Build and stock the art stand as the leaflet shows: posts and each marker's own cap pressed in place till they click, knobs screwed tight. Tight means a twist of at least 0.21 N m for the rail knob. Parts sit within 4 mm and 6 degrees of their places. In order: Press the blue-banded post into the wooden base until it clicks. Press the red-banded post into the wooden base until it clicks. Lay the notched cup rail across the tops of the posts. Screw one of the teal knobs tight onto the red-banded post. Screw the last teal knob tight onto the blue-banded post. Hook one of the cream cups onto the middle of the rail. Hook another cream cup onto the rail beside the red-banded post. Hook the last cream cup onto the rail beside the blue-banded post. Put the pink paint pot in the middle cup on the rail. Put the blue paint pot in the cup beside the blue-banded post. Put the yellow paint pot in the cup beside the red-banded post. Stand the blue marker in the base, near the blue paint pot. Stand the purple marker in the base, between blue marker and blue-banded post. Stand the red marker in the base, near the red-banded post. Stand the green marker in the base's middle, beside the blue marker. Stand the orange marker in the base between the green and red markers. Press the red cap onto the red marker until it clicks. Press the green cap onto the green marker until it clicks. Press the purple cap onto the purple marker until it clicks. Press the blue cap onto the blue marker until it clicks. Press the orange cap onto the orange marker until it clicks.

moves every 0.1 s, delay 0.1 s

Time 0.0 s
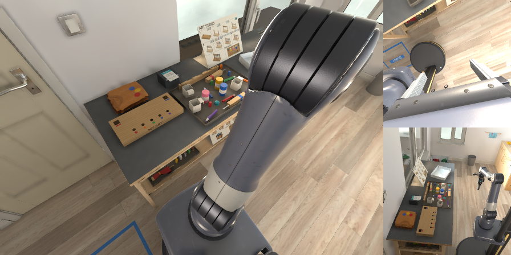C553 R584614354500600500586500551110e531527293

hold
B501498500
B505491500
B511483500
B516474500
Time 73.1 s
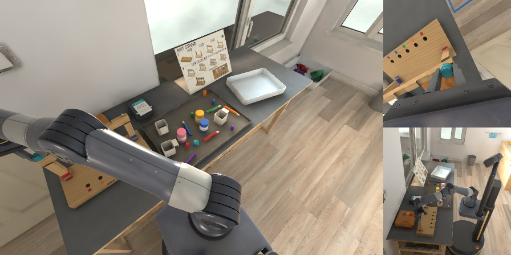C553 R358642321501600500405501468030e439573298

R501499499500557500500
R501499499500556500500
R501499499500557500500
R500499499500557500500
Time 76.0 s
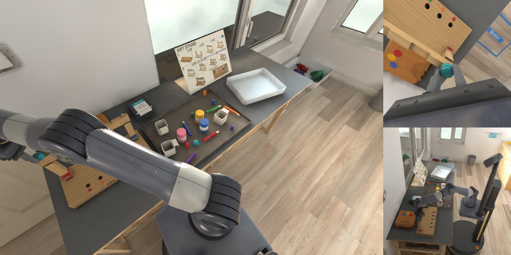C553 R358642321500600500499500400030e439573298

hold
hold
R502499499500493500500
R502499499500482500500
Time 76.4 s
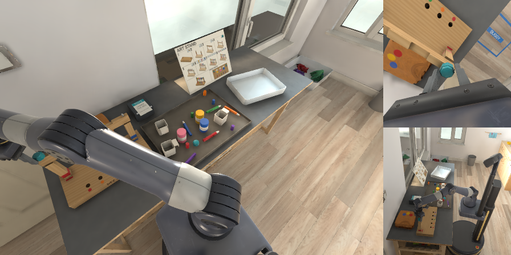C553 R358642321500600500499500400040e439574298

R502499500500468500500
R502499500500455500500
R501499500500447500500
R501499500500444500500
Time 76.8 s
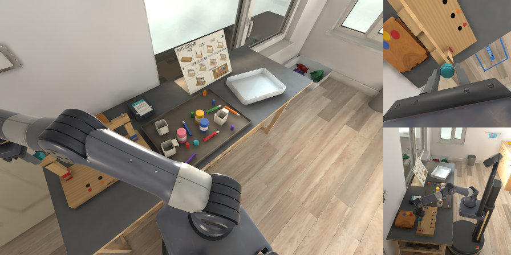C553 R358642321501600500543500410040e439573298

R502499500500443500500
R502499499499444500500
R501499499499444500500
R501499500500444500500
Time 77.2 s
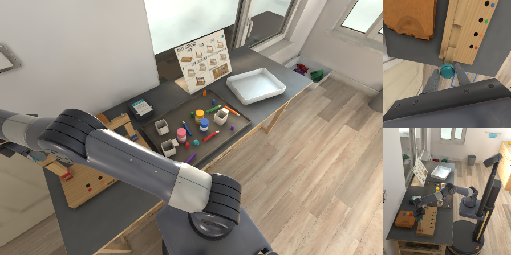C553 R358642321501600500596499472040e439573298

R502499500500443500500
R502499500499444500500
R501499500499443500500
R501499500500444501500
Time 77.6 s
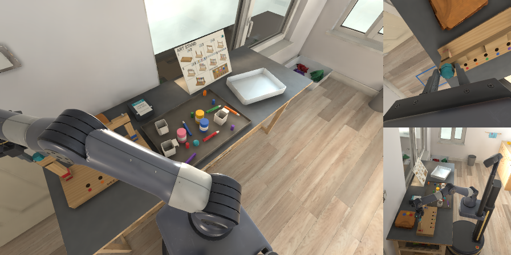C553 R358642321501600500585499553040e439574298

R501499499500444501500
R502499499500444500500
R501499500500443500500
R501499500500444500500
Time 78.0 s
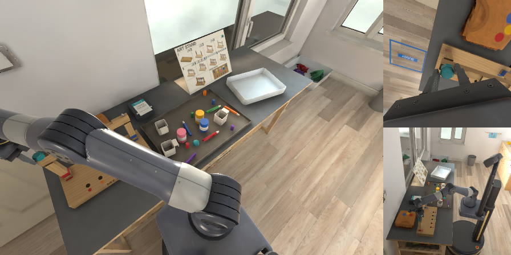C553 R358642321500600500516500599040e439573298

R501499500500443500500
R502499500500443500500
R502499500500444500500
R502499500500443500500
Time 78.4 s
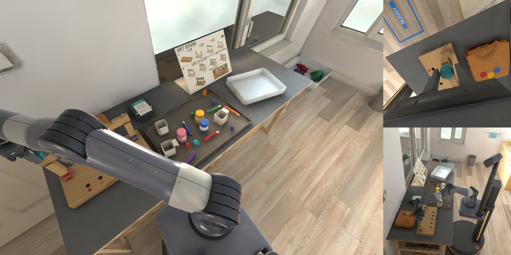C553 R358643321501600500437500578040e439573298

R501499499500443500500
R501499499500443500500
R501499500500444500500
R502499500499443500500
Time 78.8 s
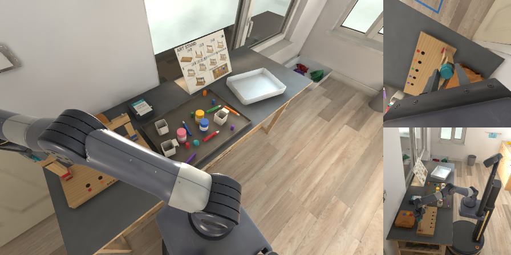C553 R358642321501600500400501505040e439574298

R502499500499450500500
R501499500500461501500
R501499499500475501484
R501498499500490500500
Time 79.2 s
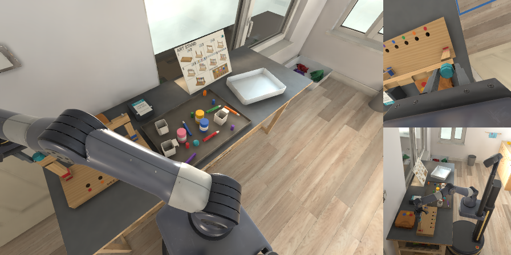C553 R358643321501600500423500437040e439573298

R501498500
hold
hold
R501499500500500500492
R501499500500506500500
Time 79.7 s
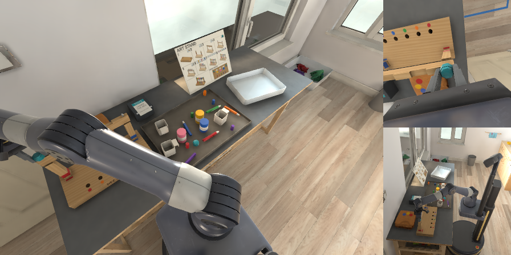C553 R358642321501600500429501430030e439574298

R501499500500518501500
R501499500500532500500
R501499500500546500500
R501499499501554500500
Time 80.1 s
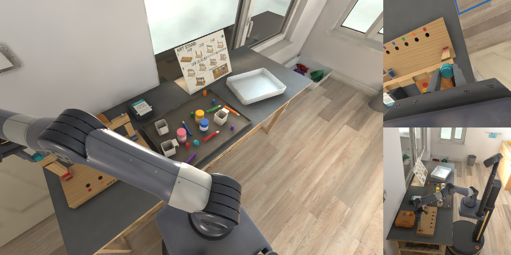C553 R358642321501600500413501450030e439574299

R501499499501556500500
R501499500501556500500
R501499500500556500500
R501499500500557500500
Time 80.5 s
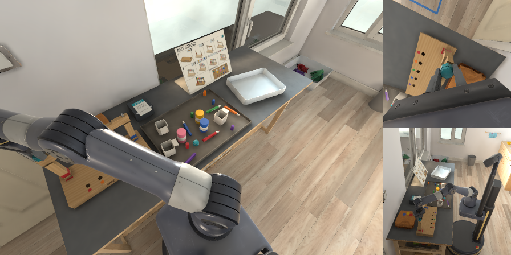C553 R358643321501600500404501529030e439573298

R500499500501556500500
R500499500501557500500
R500499500500557500500
R500499500500557500500
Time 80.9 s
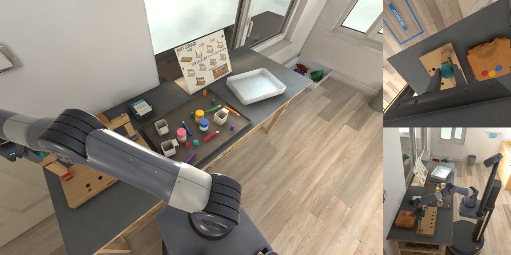C553 R358643321501600500458500591030e439573298

R500499500501556500500
R500499500501556500500
R500499500500556500500
R500499500500557500500
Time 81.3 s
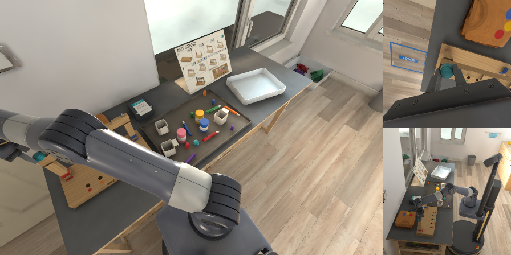C553 R358643321501600500541500591030e439573298

R500499500501558500500
R500499500501556500500
R501499500501556500500
R501499500501557500500
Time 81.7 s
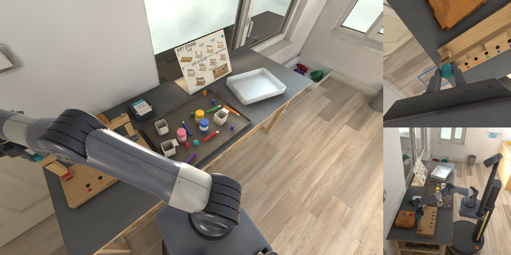C553 R358643321501600500595499531030e439573298

R501499500501557500500
R501499500501556500500
R501499500500556500500
R501499500500556500500
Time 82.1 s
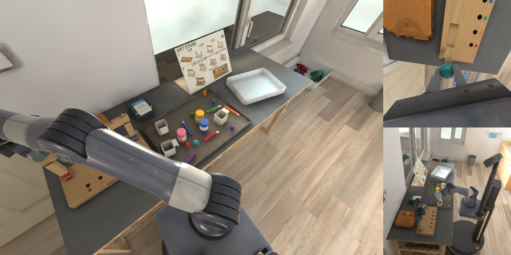C553 R358643321500600500585500448030e439573298

R501499500501557499500
R501499500500551499500
R501499500500539500500
R501499500500524500500
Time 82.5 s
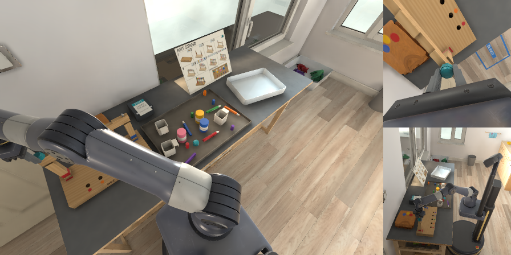C553 R358643321501600500521500402030e439573298

R501499500500511500500
hold
hold
R501499500500500500510
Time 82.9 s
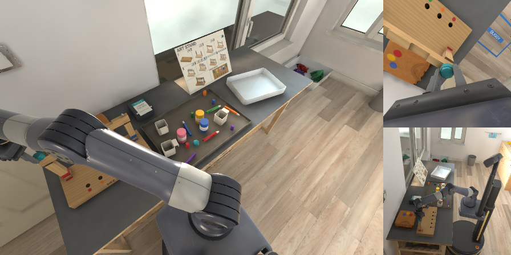C553 R358643321501600500499500400030e439573298

hold
hold
hold
R502499500500498500500
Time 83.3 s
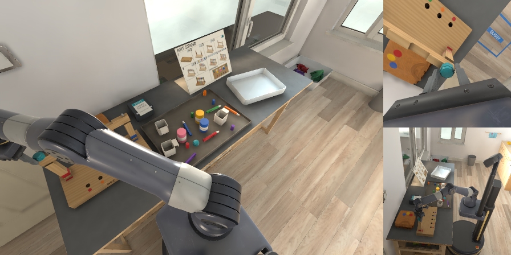C553 R358643321501600500499500400040e439574298

R502499499500488500500
R502499499500476500500
R501499500500461500500
R501499500500449500500
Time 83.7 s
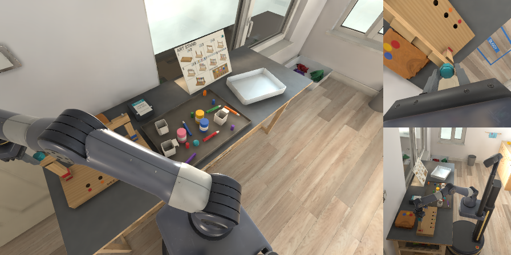C553 R358643321501600500524500403040e439573298

R501499500500445500500
R502499499499444500500
R502499500499444500500
R502499500500444501500
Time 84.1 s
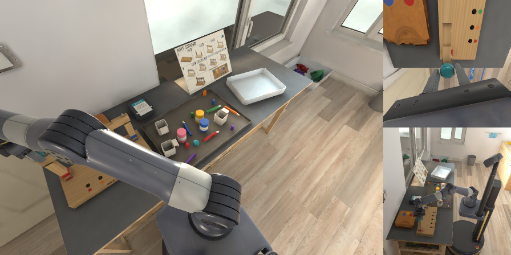C553 R358643321501600500588499452040e439574298

R501499500500443501500
R501498499500443500500
R501499500500444500500
R501499500500443500500
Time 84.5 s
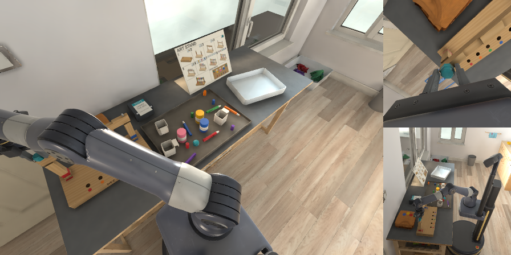C553 R358643321501600500594499534040e439573298

R502499500500444500500
R501499499500444500500
R501498499500443500500
R501499500500444500500
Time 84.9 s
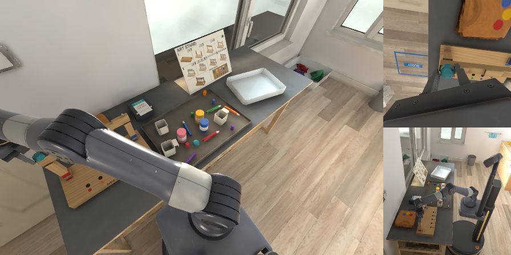C553 R358643321500600500537500593040e439573298

R502499500499443500500
R502499500499444500500
R501499500500443500500
R501499500500443500500
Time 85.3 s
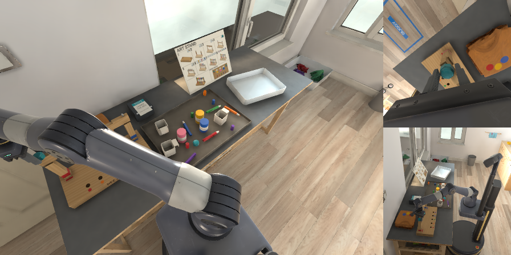C553 R358643321500600500455501589040e439573299

R502499499500444500500
R502499500500444500500
R501499500500444501500
R501499500500444501500
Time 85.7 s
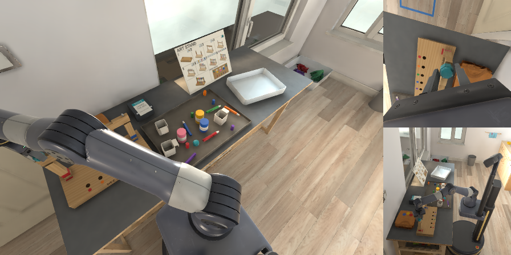C553 R358643321501600500403501525040e439574298

R502499499500444500500
R501499499500445500500
R501499500500455500500
R502499500500468500484
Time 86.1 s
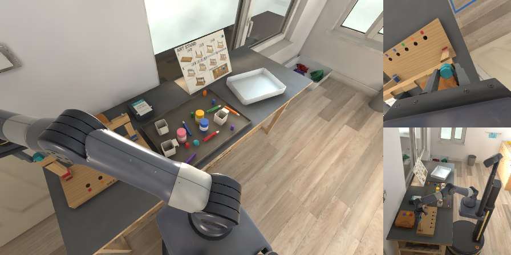C553 R358643321501600500415501447040e439574298

R502499500500482500500
hold
hold
R501498500500502501500
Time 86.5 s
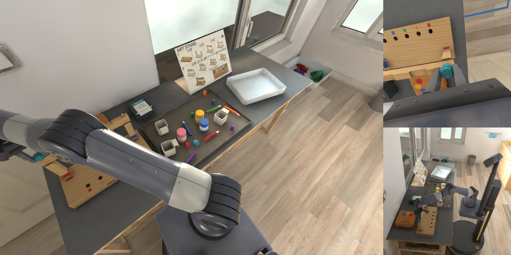C553 R358643321501600500429501430030e439574298

R501498500500512501492
R501498499500525500500
R501499499500540500500
R501499499500551500500
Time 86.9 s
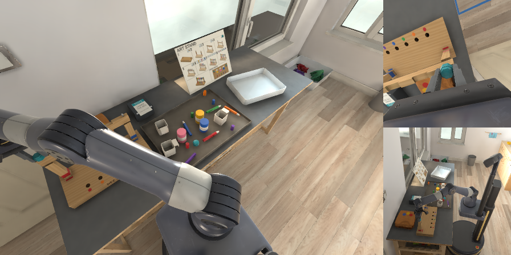C553 R358643321501600500413501450030e439573298

R501499500500556500500
R501499500500557500500
R501499499501556500500
R501499499501557500500
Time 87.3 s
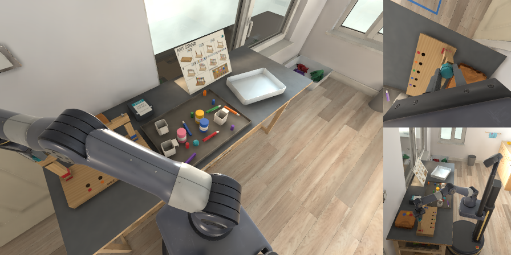C553 R358643321501600500405501531030e439574299

R500499500500557500500
R500499500500557500500
R500499500501557500500
R500499500501557500500
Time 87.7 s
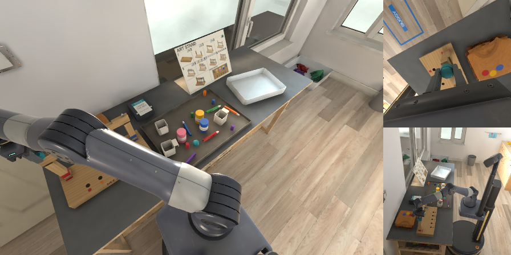C553 R358643321501600500460500592030e439573299

R500499500500557500500
R500499500500557500500
R500499500501557500500
R500499500501557500500
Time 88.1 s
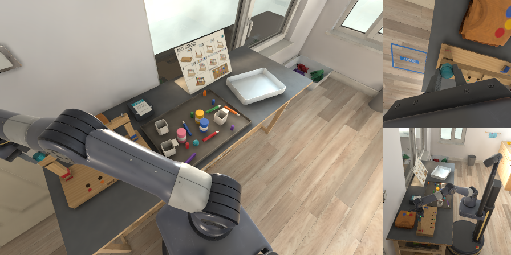C553 R358643321501600500543500590030e439573299

R500499500501557500500
R500499500501557500500
R500499500501556500500
R501499500501557500500
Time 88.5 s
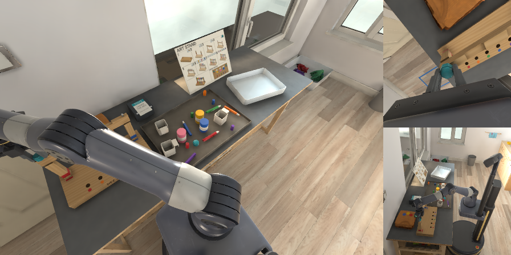C553 R358643321501600500596500527030e439573298

R501499500501556500500
R501499500501555500500
R501499500500545500500
R501499500500533500500
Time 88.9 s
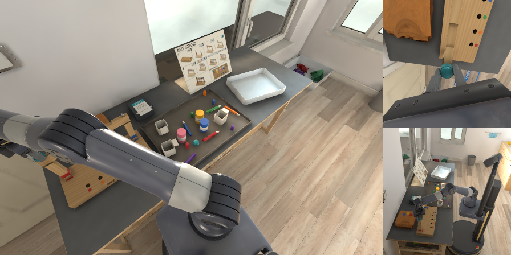C553 R358643321500600500585500448030e439573298

R501499500500524500500
R501499500500519500500
R501499500500517500500
R501499500500516500500
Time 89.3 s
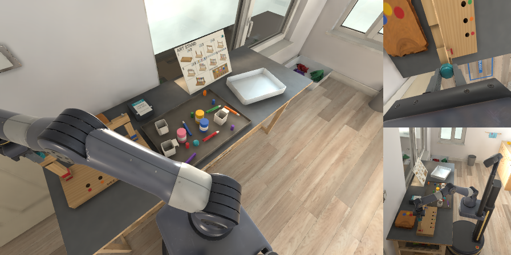C553 R358643321500600500563500422030e439573298

R501499500500510500500
hold
hold
R501499500500501500510
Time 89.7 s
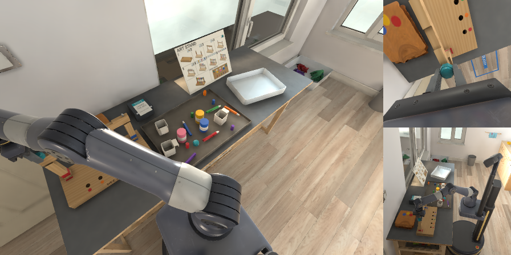C553 R358643321500600500554500416030e439573298

hold
hold
hold
R502497500
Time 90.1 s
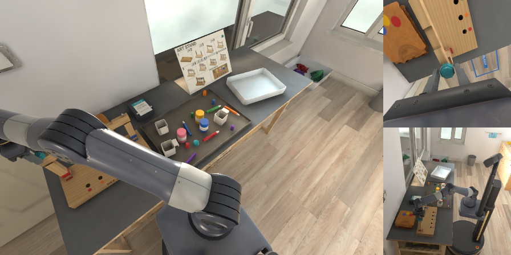C553 R358643321500600500553500415040e439573298

R501489500
R502479500500499500500
R506472501
R512470503500500500504
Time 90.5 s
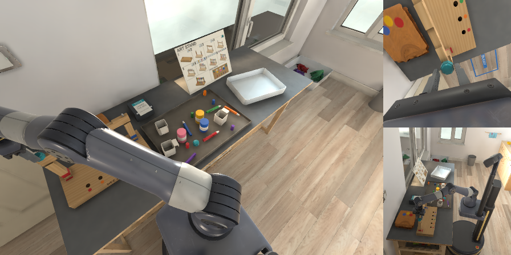C553 R358637321500600500554500416040e440573298

R520474505
R527481507
R534487510500501500500
R539492512
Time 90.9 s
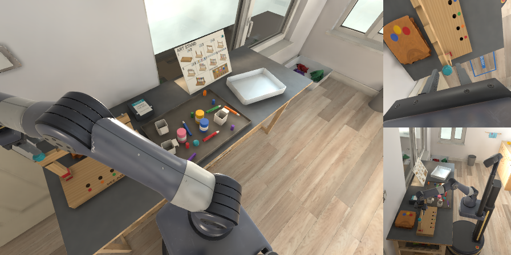C553 R367628324500600500553500415044e447562299

R543496513500502500500
R546499514500503500500
R550502516500503500500
R553505517500503500500
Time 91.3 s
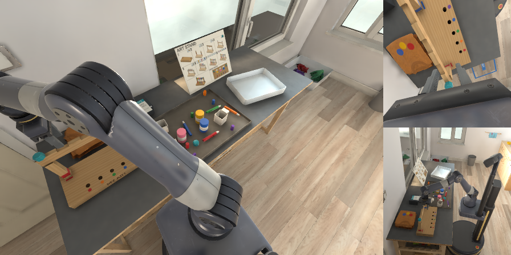C553 R386627330500600500550500414044e460548299

R556507518500504500500
R558509518500504500500
R560512519500504500500
R559514518500504500500
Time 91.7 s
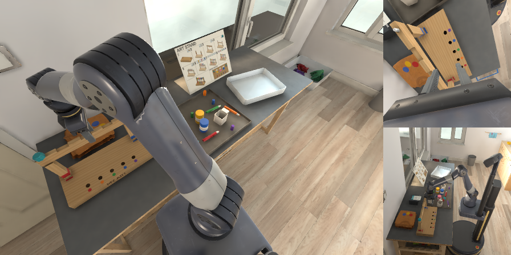C553 R410631338499600499545500411044e476537299

R560516519500504500500
R559517519500504500500
R558519519500504500500
R558520518501505500500
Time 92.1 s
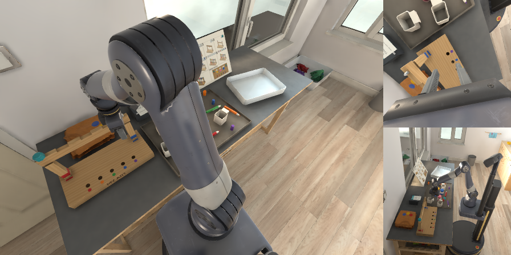C553 R435638346498600499540500408044e488532300

R558521518501505500500
R556522518501504499500
R556524518501504499500
R555526518501505500500
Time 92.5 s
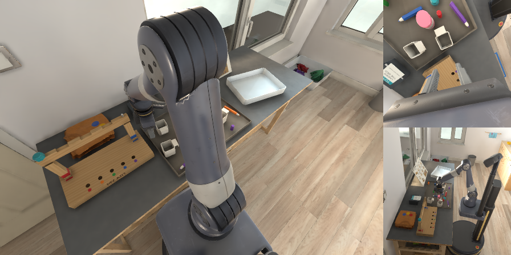C553 R460648354498600500534501406044e497531303

R554527518501505500500
R554530518501505499500
R552532517500504499500
R550534517500504499500
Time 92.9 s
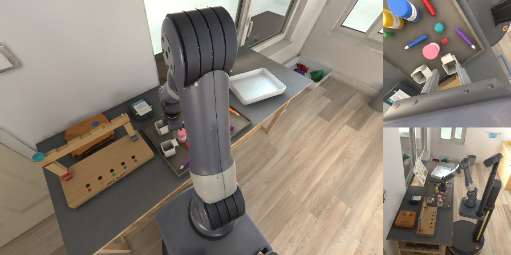C553 R483660361498600501527501404044e502533311

R547537515500504498500
R539537513500503498500
R529535510
R520532507500501499500
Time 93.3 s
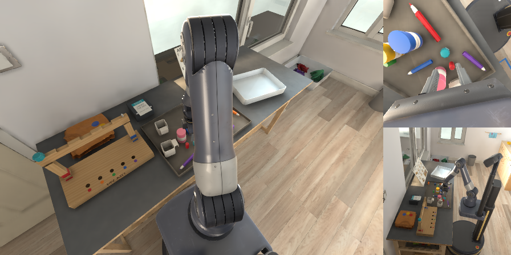C554 R502676366499600500522500402044e507540327

R510524503
R504516502
R501508500
hold
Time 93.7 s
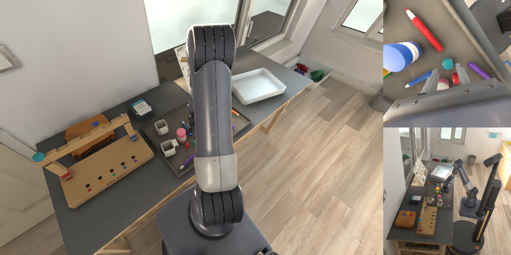C554 R506685368500600500521500402044e509547336

hold
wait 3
R499500500
hold
hold
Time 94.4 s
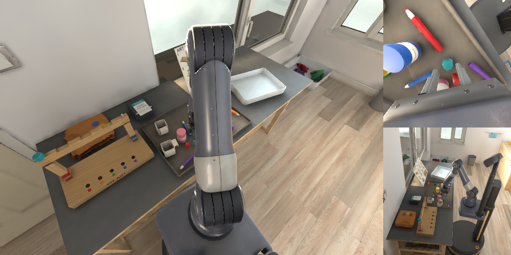C554 R505685368500600500521500402044e509548337

hold
R501506499
R501513498
R501517498
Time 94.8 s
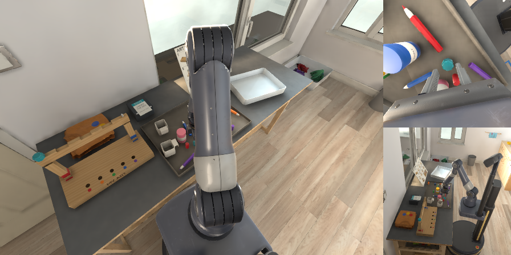C553 R505687368500600500521500402044e509548338

R500517498
R500514499
R500509500
R501505500
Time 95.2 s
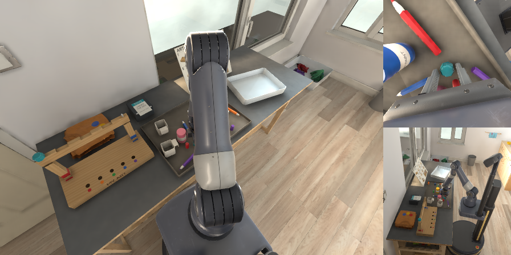C554 R505694367500600500521500402044e508553343

hold
hold
R500499499500499500476
hold
